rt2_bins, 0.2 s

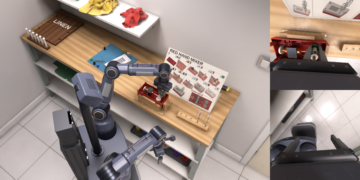R 296 -242 67, 0 0 -100, -1 -100 0, 110. L 469 124 106, -1 0 -100, 60 -80 -1, 23. Base. Camera 17 -838 1484, 17 60 -79, 95 -30 -2

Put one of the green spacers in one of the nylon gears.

0 128 128 128 128 128 128 0 128 128 128 128 128 128 179 128 128 128
